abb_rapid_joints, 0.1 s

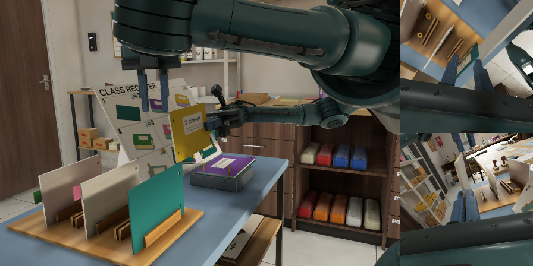R joints 52 8 -63 72 -45 54 -77, 431 174 164, -29 96 1, 95 29 -14, 3. L joints 109 70 -93 108 -79 102 -7, 408 342 237, 0 -1 -100, -73 -69 0, 28. Torso joints 401. Base. Camera -121 743 322, 69 -69 -22, -71 -70 -3
T_ROB_R: MoveAbsJ [52.0,8.2,-63.1,72.2,-44.6,54.0,-76.6], vmax, fine, tool0;
T_ROB_R: g_MoveTo 3.1;
T_ROB_L: MoveAbsJ [109.1,69.6,-92.5,107.8,-78.6,102.3,-7.3], vmax, fine, tool0;
T_ROB_L: g_MoveTo 27.9;
Set_torso [400.8];
Set_base [0.0,0.0,0.0];

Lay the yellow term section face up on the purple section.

T_ROB_R: MoveAbsJ [53.3,13.4,-65.8,73.5,-39.5,55.3,-64.8], vmax, fine, tool0;
T_ROB_R: g_MoveTo 1.2;
T_ROB_L: MoveAbsJ [109.8,68.2,-96.5,101.8,-80.6,100.0,13.7], vmax, fine, tool0;
Set_torso [399.7];
Set_base [0.1,0.0,0.0];
